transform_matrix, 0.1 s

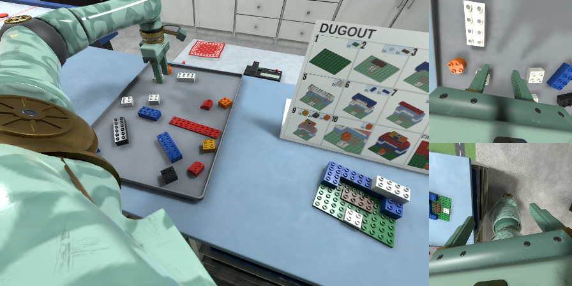R 339 -322 296, 0 0 -100, -63 -78 0, 110. L 452 645 54, 1 -1 -100, -77 -63 0, 45. Base. Head 50 51. Camera 190 58 445, 41 48 -78, 76 -65 0
right matrix: 0.777 -0.630 0.000 0.339 -0.630 -0.777 0.002 -0.322 -0.001 -0.002 -1.000 0.296; gripper: 0.110
left matrix: 0.632 -0.775 0.005 0.452 -0.775 -0.632 -0.006 0.645 0.008 0.000 -1.000 0.054; gripper: 0.045
base: 0.000 0.000 0.000
head: 0.866 0.893

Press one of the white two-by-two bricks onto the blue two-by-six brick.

right matrix: 0.777 -0.630 0.000 0.339 -0.630 -0.777 0.001 -0.323 -0.001 -0.001 -1.000 0.296
left matrix: 0.647 -0.763 0.005 0.454 -0.763 -0.647 0.002 0.683 0.001 -0.005 -1.000 0.052
